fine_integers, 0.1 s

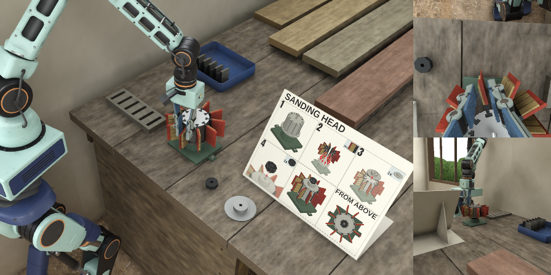R 346 -348 126, -1 1 -100, -6 100 2, 22. Base. Camera -578 -928 1105, 65 35 -68, 50 -87 3
34577,-34761,12555,864,-31288,-237,2187,0,0,0

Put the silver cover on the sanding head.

34576,-34759,13206,857,-31284,-262,2187,0,1,0
